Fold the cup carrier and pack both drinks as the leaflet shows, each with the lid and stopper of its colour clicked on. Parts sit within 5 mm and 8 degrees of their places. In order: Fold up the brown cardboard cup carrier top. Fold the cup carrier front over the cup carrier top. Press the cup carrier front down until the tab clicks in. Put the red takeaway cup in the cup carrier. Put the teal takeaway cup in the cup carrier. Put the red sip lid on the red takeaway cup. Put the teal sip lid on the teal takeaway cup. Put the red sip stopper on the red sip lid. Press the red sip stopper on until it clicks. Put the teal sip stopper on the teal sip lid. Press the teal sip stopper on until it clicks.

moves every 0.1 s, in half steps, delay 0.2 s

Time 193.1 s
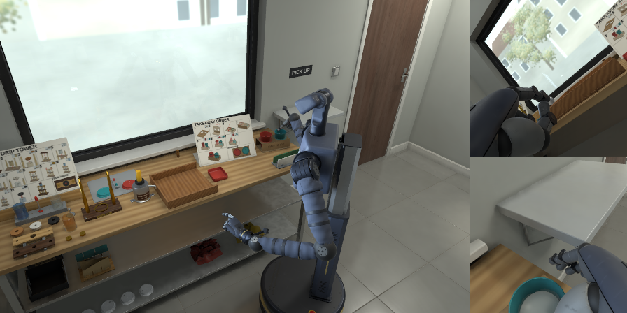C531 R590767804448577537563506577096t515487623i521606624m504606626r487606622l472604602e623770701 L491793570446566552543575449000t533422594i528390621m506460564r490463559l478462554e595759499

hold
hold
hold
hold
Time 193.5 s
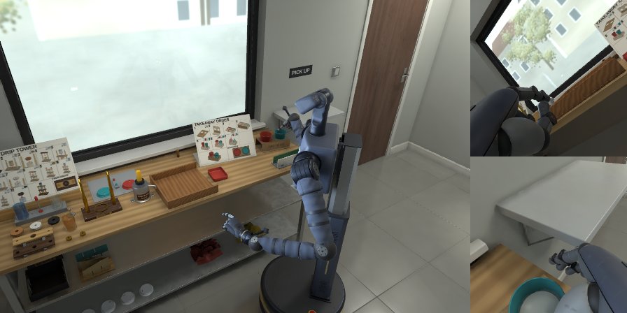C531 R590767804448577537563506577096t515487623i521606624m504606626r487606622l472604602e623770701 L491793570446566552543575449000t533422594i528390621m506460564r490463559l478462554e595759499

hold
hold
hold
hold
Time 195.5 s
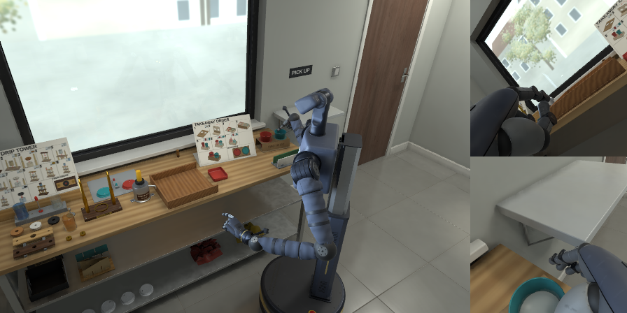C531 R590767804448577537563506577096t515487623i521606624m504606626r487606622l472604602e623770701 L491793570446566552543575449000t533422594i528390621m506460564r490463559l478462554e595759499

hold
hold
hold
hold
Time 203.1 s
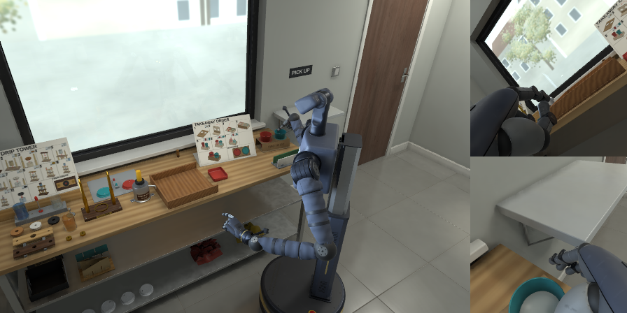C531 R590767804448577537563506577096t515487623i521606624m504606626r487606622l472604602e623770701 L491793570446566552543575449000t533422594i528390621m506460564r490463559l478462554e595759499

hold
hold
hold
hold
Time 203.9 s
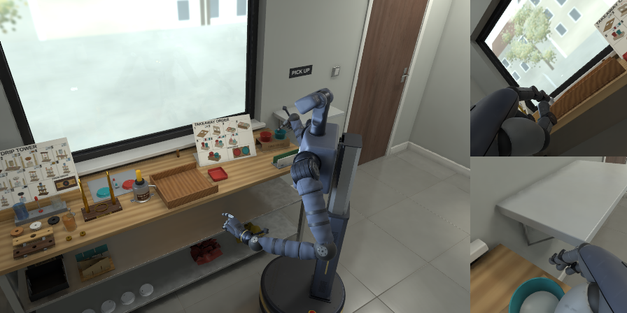C531 R590767804448577537563506577096t515487623i521606624m504606626r487606622l472604602e623770701 L491793570446566552543575449000t533422594i528390621m506460564r490463559l478462554e595759499

hold
hold
hold
hold
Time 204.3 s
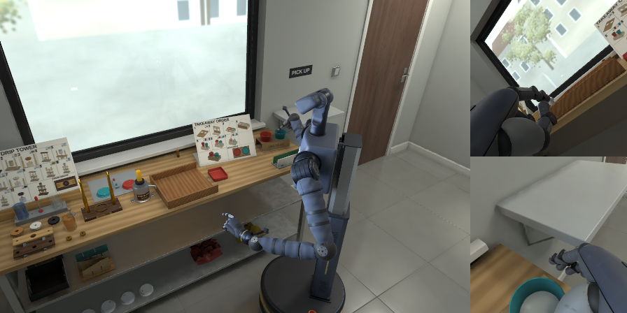C531 R590767804448577537563506577096t515487623i521606624m504606626r487606622l472604602e623770701 L491793570446566552543575449000t533422594i528390621m506460564r490463559l478462554e595759499

hold
hold
hold
hold
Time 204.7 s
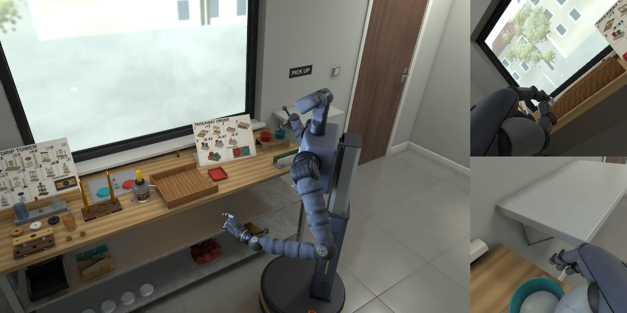C531 R590767804448577537563506577096t515487623i521606624m504606626r487606622l472604602e623770701 L491793570446566552543575449000t533422594i528390621m506460564r490463559l478462554e595759499

hold
hold
hold
hold
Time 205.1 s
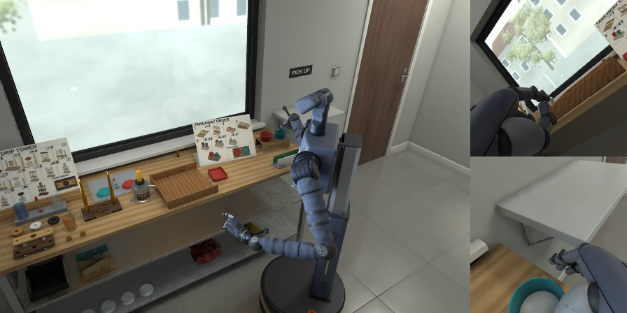C531 R590767804448577537563506577096t515487623i521606624m504606626r487606622l472604602e623770701 L491793570446566552543575449000t533422594i528390621m506460564r490463559l478462554e595759499

hold
hold
hold
hold
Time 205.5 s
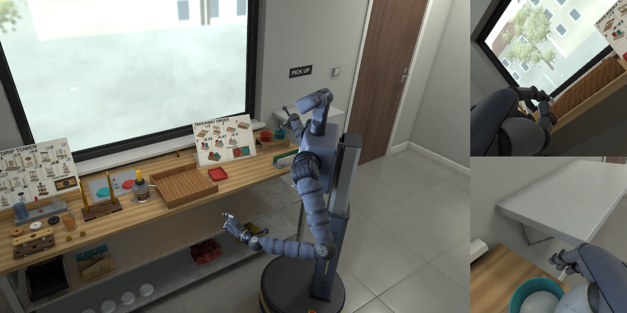C531 R590767804448577537563506577096t515487623i521606624m504606626r487606622l472604602e623770701 L491793570446566552543575449000t533422594i528390621m506460564r490463559l478462554e595759499

hold
hold
hold
hold
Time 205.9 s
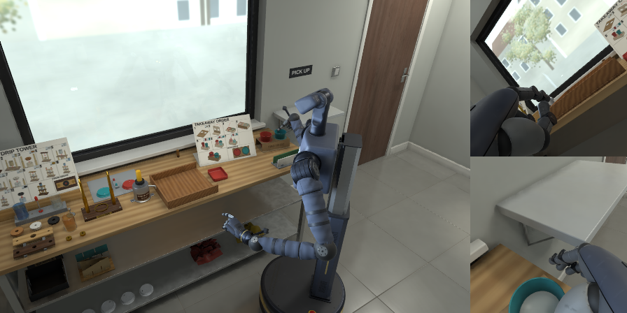C531 R590767804448577537563506577096t515487623i521606624m504606626r487606622l472604602e623770701 L491793570446566552543575449000t533422594i528390621m506460564r490463559l478462554e595759499

hold
hold
hold
hold
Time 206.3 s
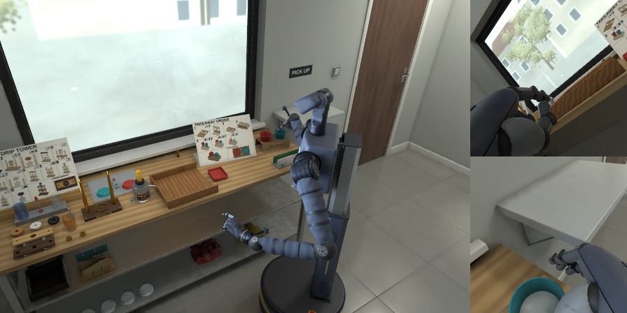C531 R590767804448577537563506577096t515487623i521606624m504606626r487606622l472604602e623770701 L491793570446566552543575449000t533422594i528390621m506460564r490463559l478462554e595759499

hold
hold
hold
hold
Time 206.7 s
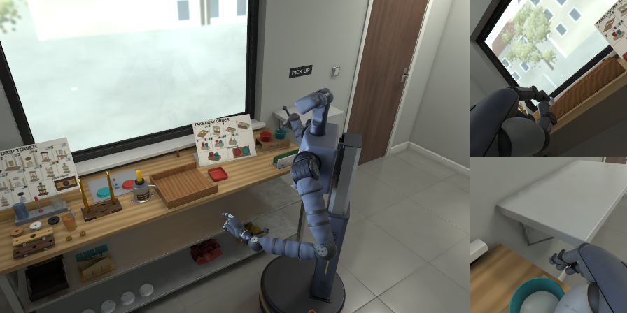C531 R590767804448577537563506577096t515487623i521606624m504606626r487606622l472604602e623770701 L491793570446566552543575449000t533422594i528390621m506460564r490463559l478462554e595759499

hold
hold
hold
hold
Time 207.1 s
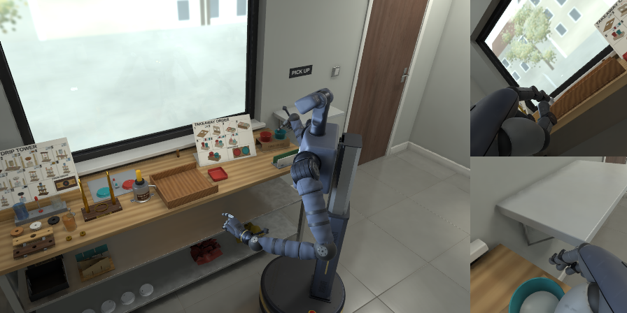C531 R590767804448577537563506577096t515487623i521606624m504606626r487606622l472604602e623770701 L491793570446566552543575449000t533422594i528390621m506460564r490463559l478462554e595759499

hold
hold
hold
hold
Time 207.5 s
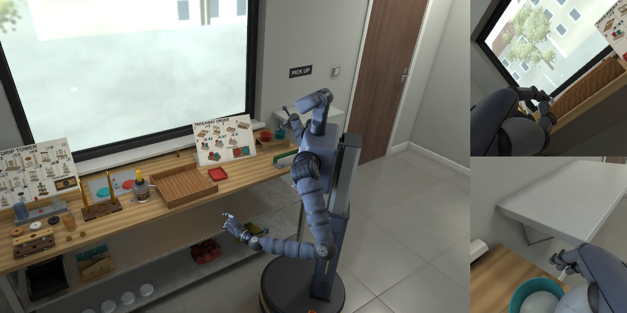C531 R590767804448577537563506577096t515487623i521606624m504606626r487606622l472604602e623770701 L491793570446566552543575449000t533422594i528390621m506460564r490463559l478462554e595759499

hold
hold
hold
hold
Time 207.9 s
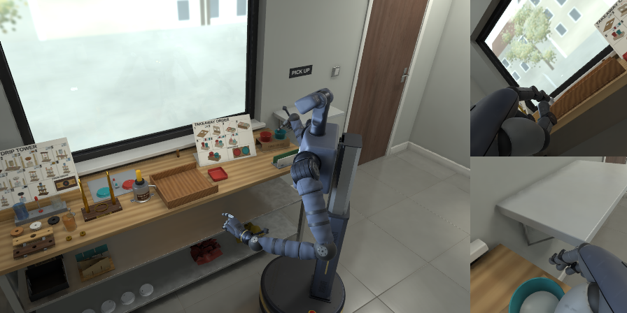C531 R590767804448577537563506577096t515487623i521606624m504606626r487606622l472604602e623770701 L491793570446566552543575449000t533422594i528390621m506460564r490463559l478462554e595759499

hold
hold
hold
hold
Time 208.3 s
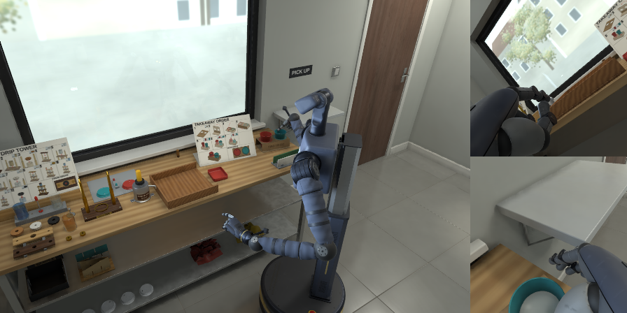C531 R590767804448577537563506577096t515487623i521606624m504606626r487606622l472604602e623770701 L491793570446566552543575449000t533422594i528390621m506460564r490463559l478462554e595759499

hold
hold
hold
hold
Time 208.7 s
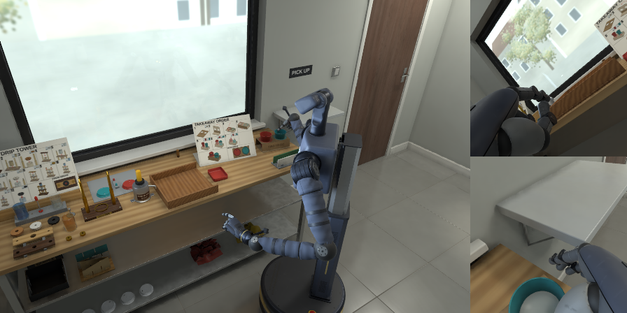C531 R590767804448577537563506577096t515487623i521606624m504606626r487606622l472604602e623770701 L491793570446566552543575449000t533422594i528390621m506460564r490463559l478462554e595759499

hold
hold
hold
hold
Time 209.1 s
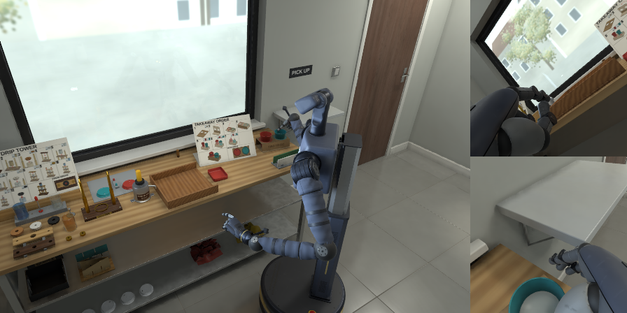C531 R590767804448577537563506577096t515487623i521606624m504606626r487606622l472604602e623770701 L491793570446566552543575449000t533422594i528390621m506460564r490463559l478462554e595759499

hold
hold
hold
hold
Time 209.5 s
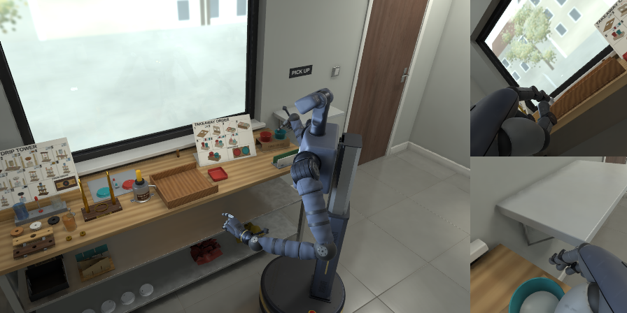C531 R590767804448577537563506577096t515487623i521606624m504606626r487606622l472604602e623770701 L491793570446566552543575449000t533422594i528390621m506460564r490463559l478462554e595759499

hold
hold
hold
hold
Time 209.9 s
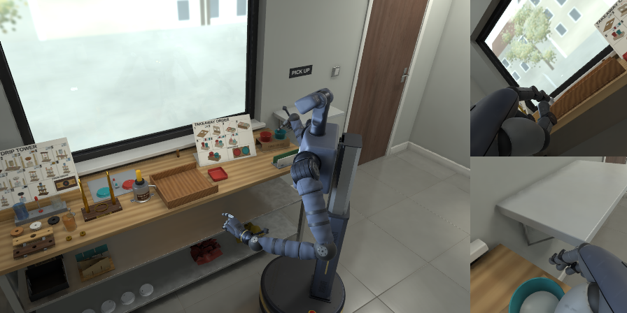C531 R590767804448577537563506577096t515487623i521606624m504606626r487606622l472604602e623770701 L491793570446566552543575449000t533422594i528390621m506460564r490463559l478462554e595759499

hold
hold
hold
hold
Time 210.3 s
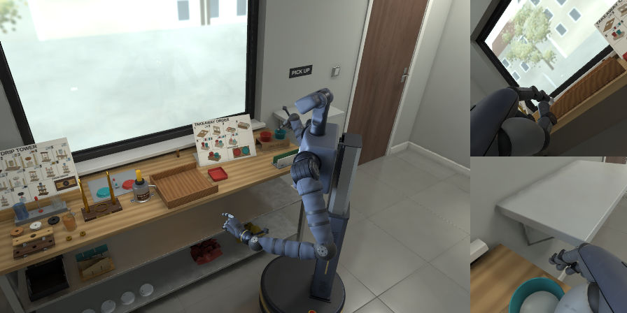C531 R590767804448577537563506577096t515487623i521606624m504606626r487606622l472604602e623770701 L491793570446566552543575449000t533422594i528390621m506460564r490463559l478462554e595759499

hold
hold
hold
hold
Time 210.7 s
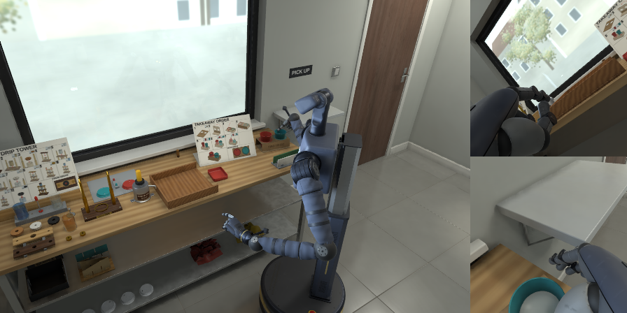C531 R590767804448577537563506577096t515487623i521606624m504606626r487606622l472604602e623770701 L491793570446566552543575449000t533422594i528390621m506460564r490463559l478462554e595759499

hold
hold
hold
hold
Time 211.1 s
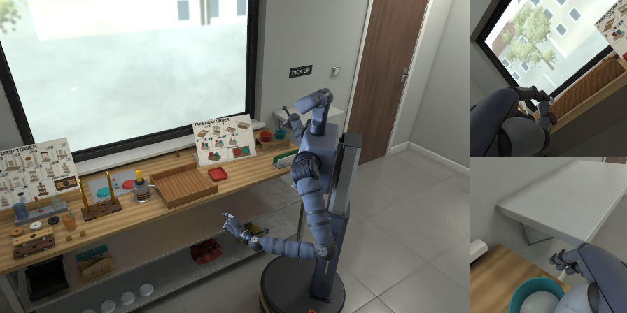C531 R590767804448577537563506577096t515487623i521606624m504606626r487606622l472604602e623770701 L491793570446566552543575449000t533422594i528390621m506460564r490463559l478462554e595759499

hold
hold
hold
hold
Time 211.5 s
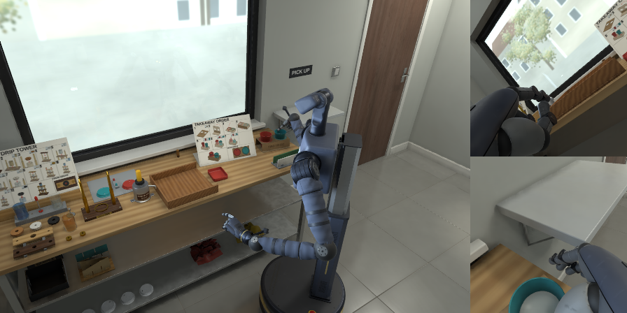C531 R590767804448577537563506577096t515487623i521606624m504606626r487606622l472604602e623770701 L491793570446566552543575449000t533422594i528390621m506460564r490463559l478462554e595759499

hold
hold
hold
hold
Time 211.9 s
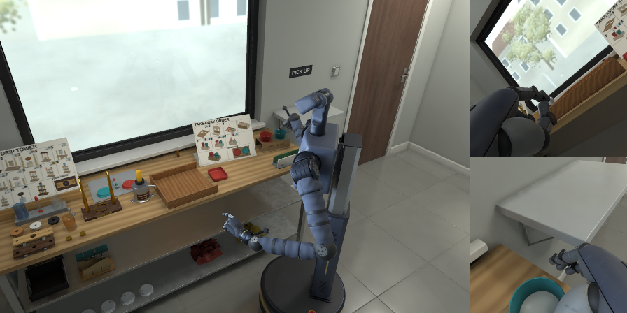C531 R590767804448577537563506577096t515487623i521606624m504606626r487606622l472604602e623770701 L491793570446566552543575449000t533422594i528390621m506460564r490463559l478462554e595759499

hold
hold
hold
hold
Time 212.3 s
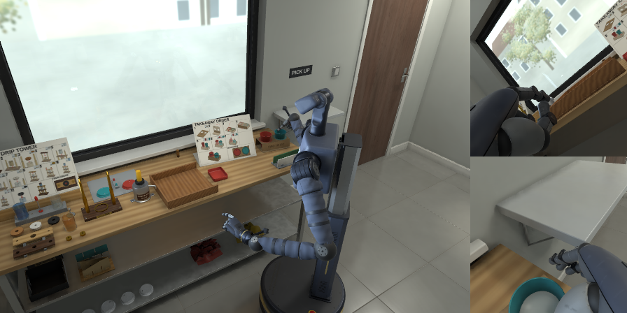C531 R590767804448577537563506577096t515487623i521606624m504606626r487606622l472604602e623770701 L491793570446566552543575449000t533422594i528390621m506460564r490463559l478462554e595759499

hold
hold
hold
hold
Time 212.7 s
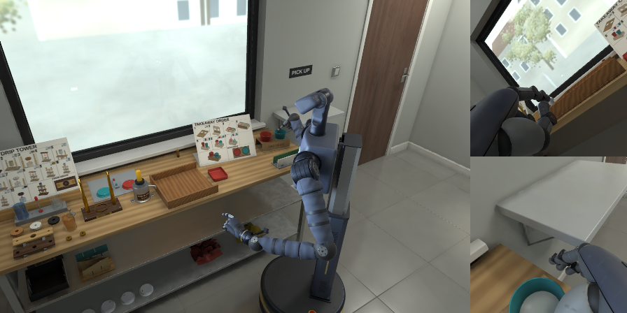C531 R590767804448577537563506577096t515487623i521606624m504606626r487606622l472604602e623770701 L491793570446566552543575449000t533422594i528390621m506460564r490463559l478462554e595759499

hold
hold
hold
hold
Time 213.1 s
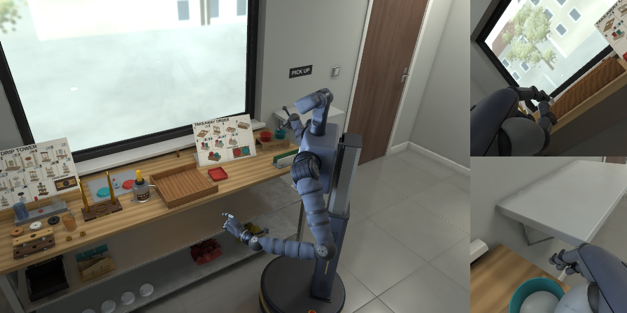C531 R590767804448577537563506577096t515487623i521606624m504606626r487606622l472604602e623770701 L491793570446566552543575449000t533422594i528390621m506460564r490463559l478462554e595759499

hold
hold
hold
hold
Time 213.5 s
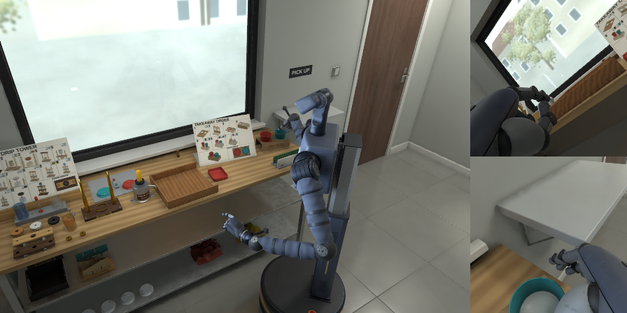C531 R590767804448577537563506577096t515487623i521606624m504606626r487606622l472604602e623770701 L491793570446566552543575449000t533422594i528390621m506460564r490463559l478462554e595759499

hold
hold
hold
hold
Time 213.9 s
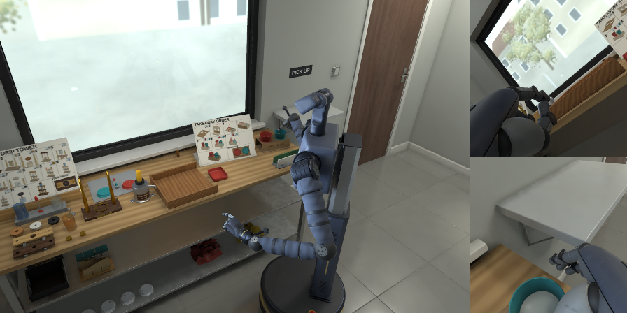C531 R590767804448577537563506577096t515487623i521606624m504606626r487606622l472604602e623770701 L491793570446566552543575449000t533422594i528390621m506460564r490463559l478462554e595759499

hold
hold
hold
hold
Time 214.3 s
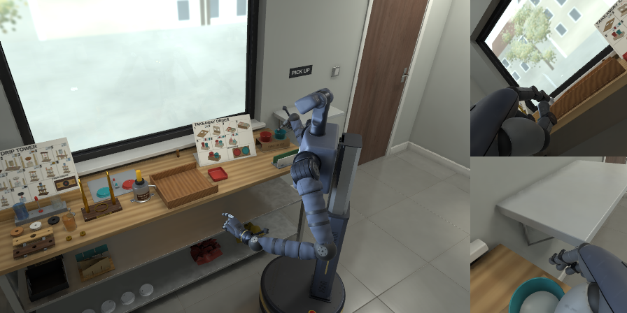C531 R590767804448577537563506577096t515487623i521606624m504606626r487606622l472604602e623770701 L491793570446566552543575449000t533422594i528390621m506460564r490463559l478462554e595759499

hold
hold
hold
hold
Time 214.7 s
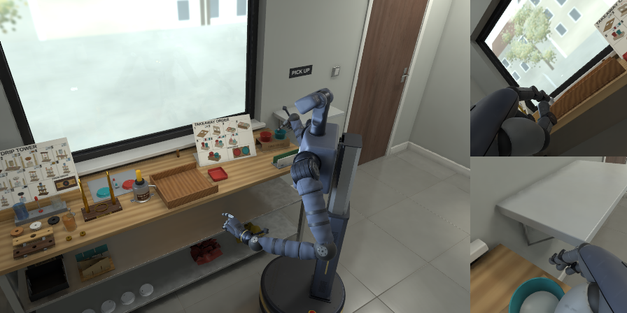C531 R590767804448577537563506577096t515487623i521606624m504606626r487606622l472604602e623770701 L491793570446566552543575449000t533422594i528390621m506460564r490463559l478462554e595759499

hold
hold
hold
hold
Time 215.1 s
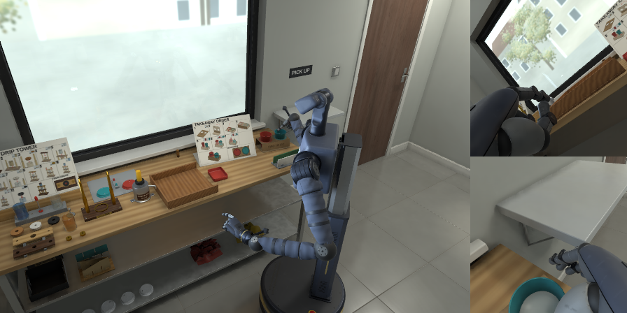C531 R590767804448577537563506577096t515487623i521606624m504606626r487606622l472604602e623770701 L491793570446566552543575449000t533422594i528390621m506460564r490463559l478462554e595759499

hold
hold
hold
hold
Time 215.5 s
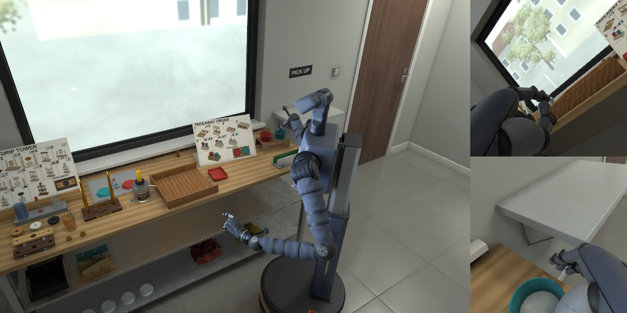C531 R590767804448577537563506577096t515487623i521606624m504606626r487606622l472604602e623770701 L491793570446566552543575449000t533422594i528390621m506460564r490463559l478462554e595759499

Ri498500500m499489501r500494501l500499500
Ri496500500m500459489r500469498l502482506
Ri495500500m501443466r502439475l505452500
Ri496500500m502453452r502443449l507438475
